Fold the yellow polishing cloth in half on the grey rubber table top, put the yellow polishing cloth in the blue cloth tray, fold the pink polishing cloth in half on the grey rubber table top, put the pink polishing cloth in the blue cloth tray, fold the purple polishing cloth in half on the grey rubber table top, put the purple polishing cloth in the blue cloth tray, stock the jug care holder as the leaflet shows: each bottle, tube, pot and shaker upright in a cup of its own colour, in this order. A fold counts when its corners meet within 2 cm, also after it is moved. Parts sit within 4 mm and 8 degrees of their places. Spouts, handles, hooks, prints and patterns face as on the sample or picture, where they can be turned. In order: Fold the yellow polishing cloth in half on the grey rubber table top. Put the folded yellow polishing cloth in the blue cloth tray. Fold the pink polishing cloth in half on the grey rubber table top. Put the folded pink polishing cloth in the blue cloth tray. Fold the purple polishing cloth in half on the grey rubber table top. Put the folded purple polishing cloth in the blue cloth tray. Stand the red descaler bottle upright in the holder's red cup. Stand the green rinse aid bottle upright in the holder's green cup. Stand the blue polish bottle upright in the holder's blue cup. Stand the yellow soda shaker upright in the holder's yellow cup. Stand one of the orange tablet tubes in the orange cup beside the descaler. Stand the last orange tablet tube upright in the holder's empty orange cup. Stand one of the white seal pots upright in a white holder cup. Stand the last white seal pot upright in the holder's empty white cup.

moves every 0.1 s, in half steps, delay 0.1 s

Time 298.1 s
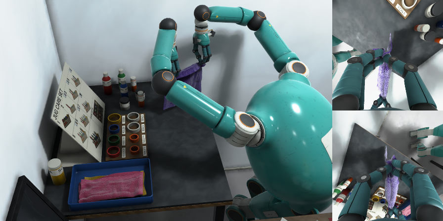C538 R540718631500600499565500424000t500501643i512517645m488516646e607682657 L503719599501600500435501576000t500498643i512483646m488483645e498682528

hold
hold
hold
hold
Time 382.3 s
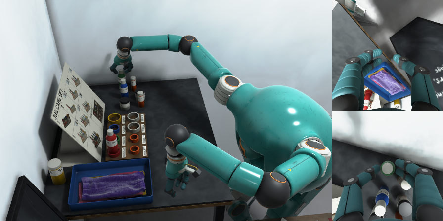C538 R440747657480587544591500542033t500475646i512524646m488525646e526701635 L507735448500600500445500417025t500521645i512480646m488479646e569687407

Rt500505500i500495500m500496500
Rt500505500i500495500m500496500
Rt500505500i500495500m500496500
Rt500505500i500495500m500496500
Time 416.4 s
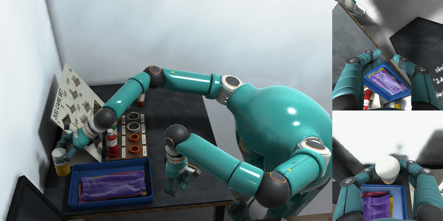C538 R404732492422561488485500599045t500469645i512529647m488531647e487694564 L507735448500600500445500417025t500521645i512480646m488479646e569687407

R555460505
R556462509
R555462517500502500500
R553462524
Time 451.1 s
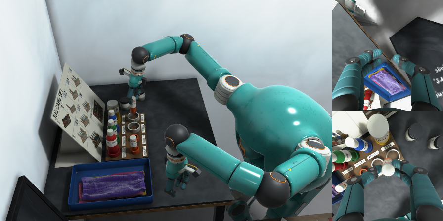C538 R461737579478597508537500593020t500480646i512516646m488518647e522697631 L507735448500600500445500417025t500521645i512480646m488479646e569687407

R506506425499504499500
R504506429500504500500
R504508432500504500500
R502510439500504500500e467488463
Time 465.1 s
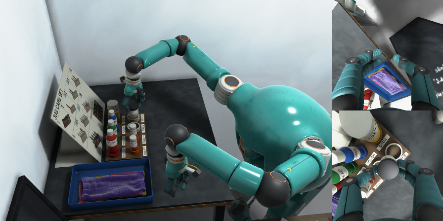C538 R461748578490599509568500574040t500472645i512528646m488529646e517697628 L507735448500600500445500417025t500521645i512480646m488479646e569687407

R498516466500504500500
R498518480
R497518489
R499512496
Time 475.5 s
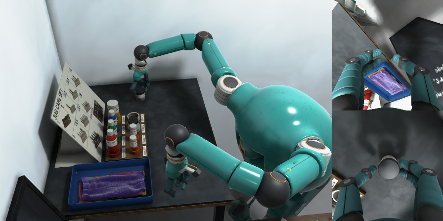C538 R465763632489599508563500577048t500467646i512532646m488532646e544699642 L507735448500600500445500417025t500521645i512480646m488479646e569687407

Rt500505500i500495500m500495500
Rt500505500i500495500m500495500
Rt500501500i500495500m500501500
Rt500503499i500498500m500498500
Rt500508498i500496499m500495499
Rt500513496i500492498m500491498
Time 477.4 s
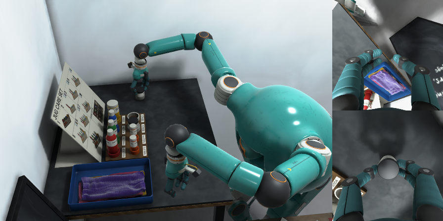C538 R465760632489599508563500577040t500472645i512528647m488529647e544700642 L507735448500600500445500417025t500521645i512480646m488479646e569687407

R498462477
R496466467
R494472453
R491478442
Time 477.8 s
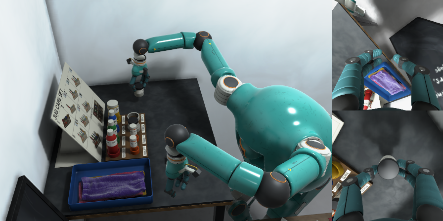C538 R464751625488599509563500577040t500472645i512528647m488529647e542699641 L507735448500600500445500417025t500521645i512480646m488479646e569687407

R490486438
R490492438
R491496439499502499500
R494500439499506499500
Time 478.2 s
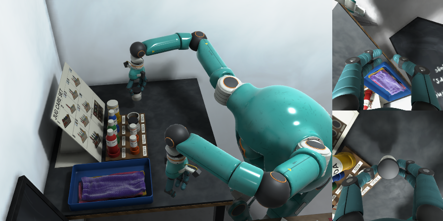C538 R462749611489599509564500577040t500472645i512528647m488529647e535698638 L507735448500600500445500417025t500521645i512480646m488479646e569687407

R494502439500506500500
R494502439500504500500
R495500441500504500500
R494502445500506500500
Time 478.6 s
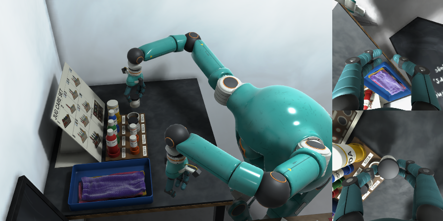C538 R461749599489599510566500575040t500472645i512528647m488529647e530697636 L507735448500600500445500417025t500521645i512480646m488479646e569687407

R492506452
R494512462
R496516473
R497516483
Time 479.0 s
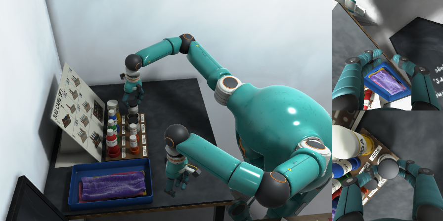C538 R459751589489599510568500573040t500472645i512528647m488529647e523697632 L507735448500600500445500417025t500521645i512480646m488479646e569687407

R499510493
R499504499
hold
hold
hold
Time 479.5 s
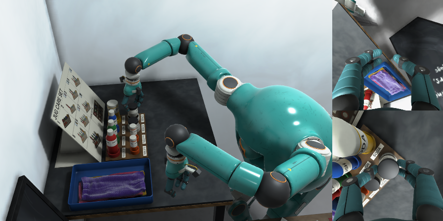C538 R459753588489599510568500573040t500472645i512528647m488529647e522697631 L507735448500600500445500417025t500521645i512480646m488479646e569687407

R500500500
R500502500500502500500
R500504500
R500506500
R500506500
R500506500
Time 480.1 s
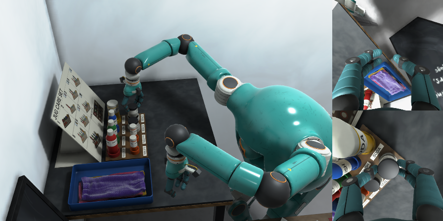C538 R459754588489599510569500573040t500472645i512528647m488529647e522697631 L507735448500600500445500417025t500521645i512480646m488479646e569687407

R500506500
R500506500
R501506499
R501506499
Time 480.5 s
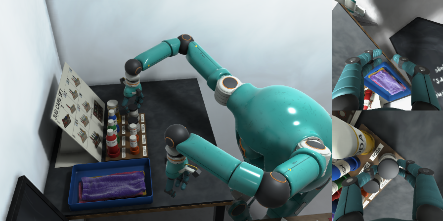C538 R459755588489599510569500573040t500472645i512528647m488529647e522697631 L507735448500600500445500417025t500521645i512480646m488479646e569687407

R500508500
R500508500
R500508500
R500508500
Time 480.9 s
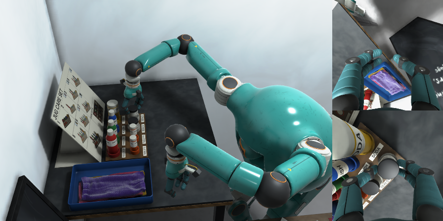C538 R459757588489599510569500573040t500472645i512528647m488529647e522697631 L507735448500600500445500417025t500521645i512480646m488479646e569687407

R500508500
R500506500
R500506500
R500504500
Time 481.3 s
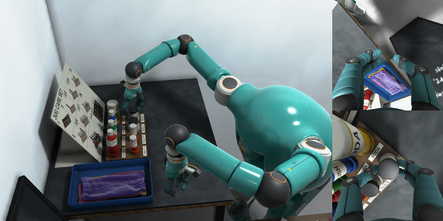C538 R459758588489599510569500573040t500472645i512528647m488529647e522697631 L507735448500600500445500417025t500521645i512480646m488479646e569687407

R500504500
Rt500511497i500489497
R500502500
R500504500
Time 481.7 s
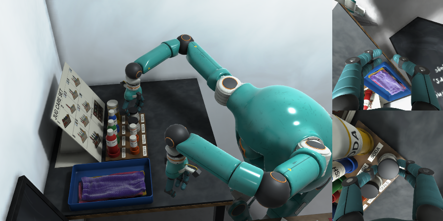C538 R459759588489599510569500573040t500472645i512528647m488529647e521697631 L507735448500600500445500417025t500521645i512480646m488479646e569687407

hold
R500504500
R500500500
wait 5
Rt500506499i500495499m500495499
Rt500501500i500499500m500499500
Rt500499500i500502500m500502500
Rt500497500i500503500m500503500
Rt500496500i500504500m500504500
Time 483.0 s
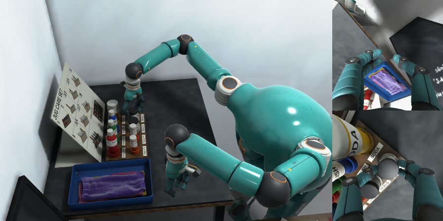C538 R459759588489599510569500573044t500469645i512530647m488531647e521697631 L507735448500600500445500417025t500521645i512480646m488479646e569687407

Rt500492500i500508500m500508500
Rt500492500i500508500
hold
hold
hold
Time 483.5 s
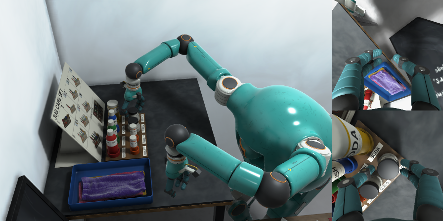C538 R459759588489599510569500573061t500461645i512538647m488538647e521697631 L507735448500600500445500417025t500521645i512480646m488479646e569687407

Rm500501500
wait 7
R500490500t500495500i500505500m500505500 Lt500509500i500491500m500491500
R501480501 Lt500518500i500483500m500483500
R504468501 Lt500522500i500478500m500479500
R506458500499498499500 Lm500484500
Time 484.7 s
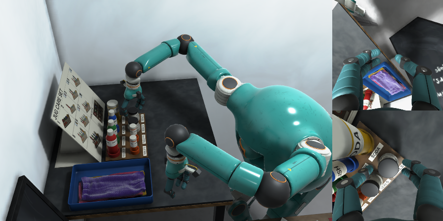C538 R459757588489599510569500573067t500458646i512541647m488541647e522697631 L507735448500600500445500417038t500528646i512473647m488473646e569687407

R507456502500496500500 Lt500508500
R508458503501492501500
R511462503503484506500 Li500499500
R513464504504480507500
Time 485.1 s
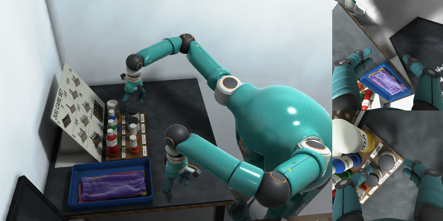C538 R461747588488599510565500576070t500456645i512543646m488543647e524696632 L507735448500600500445500417069t500544646i512457646m488457646e569687407

R515468507506478506500
R517472509506478506500
R515474510504478507500
R515476510503478506500
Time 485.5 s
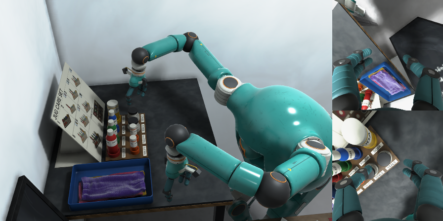C538 R464741590482598511553501585070t500456645i512543646m488543647e528696634 L507735448500600500445500417069t500544646i512457646m488457646e569687407

R514478509503478506500
R513478507504478507500
R513478507504478507500e524506513
R513480507501478507500e522510512
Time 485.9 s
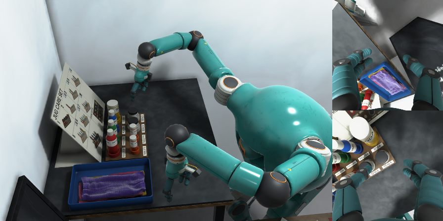C538 R467736592475596510538501592070t500456645i512543646m488543647e533696637 L507735448500600500445500417069t500544646i512457646m488457646e569687407

R513480507501480507500
R513482507501480507500
R513482504501478507500
R511482506501478507500
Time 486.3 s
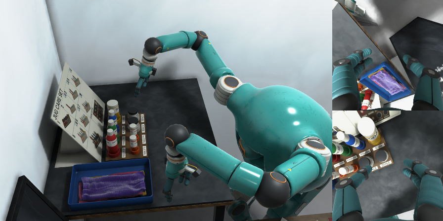C538 R469731593469595506523501597070t500456645i512543646m488543647e539697640 L507735448500600500445500417069t500544646i512457646m488457646e569687407

R510484507501478507500
R510486504501480507500
R510488504501482507500
R507492504500486506500
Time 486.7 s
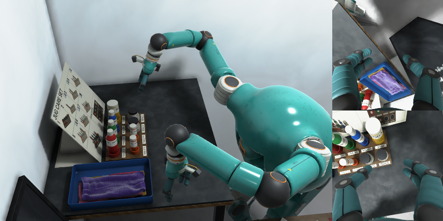C538 R472728594463593502506501600070t500456645i512543646m488543647e544699642 L507735448500600500445500417069t500544646i512457646m488457646e569687407

R503494503501490504500
R501496501501492501500
hold
hold
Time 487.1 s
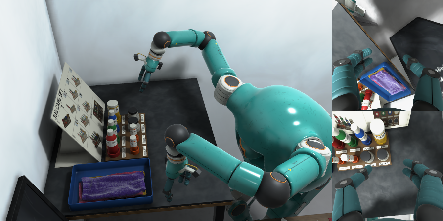C538 R472726595460591499497500600070t500456645i512543646m488543647e547700643 L507735448500600500445500417069t500544646i512457646m488457646e569687407

hold
L494500508503498500500
L488500520
L482502531506496500500
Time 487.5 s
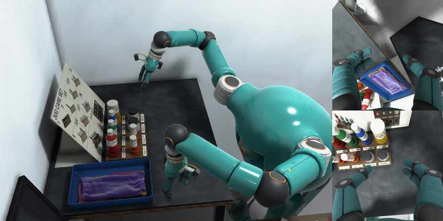C538 R473726595460592499497500600070t500456645i512543646m488543647e547700643 L506735450500600501445501416069t500544646i512457646m488457646e567687408

L477502542510494499500
L472504552511492497500
L469506557513490499500
L468508559513490499500
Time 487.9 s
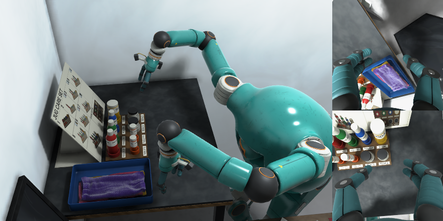C538 R472726595460592499497500600070t500456645i512543646m488543647e547700643 L500736461501600509451508413070t500544646i512457646m488457646e561689414

L466510557513490499500
L468510556511490500500
L468512556513490502500
L469512557514492500500
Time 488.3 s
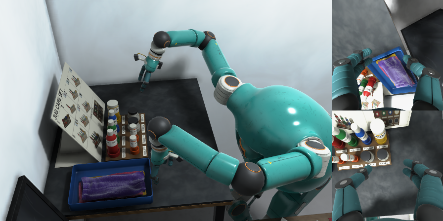C538 R472726595460592499497500600070t500456645i512543646m488543647e547700643 L494738472500599517456515411070t500544646i512457646m488457646e555691420

L469514555513492499500
L471516553513490499500
L471518553513490499500
L471520553513492499500
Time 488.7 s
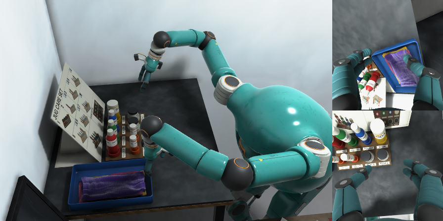C538 R472726595460592499497500600070t500456645i512543646m488543647e547700643 L486741486500596528464526410070t500544646i512457646m488457646e548696429

L471524550513492499500
L471532550513492499500
L472536549513492499500
L477534545511492497500
